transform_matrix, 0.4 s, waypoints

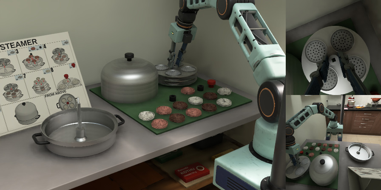R 738 -237 87, 32 -3 -95, -13 -99 -1, 27. Base. Camera -507 824 636, 75 -54 -40, -58 -81 0
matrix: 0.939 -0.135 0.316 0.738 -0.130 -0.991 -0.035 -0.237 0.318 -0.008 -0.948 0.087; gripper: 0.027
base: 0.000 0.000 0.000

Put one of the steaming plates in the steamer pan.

matrix: 0.940 -0.139 0.311 0.727 -0.134 -0.990 -0.036 -0.218 0.313 -0.007 -0.950 0.164; gripper: 0.019
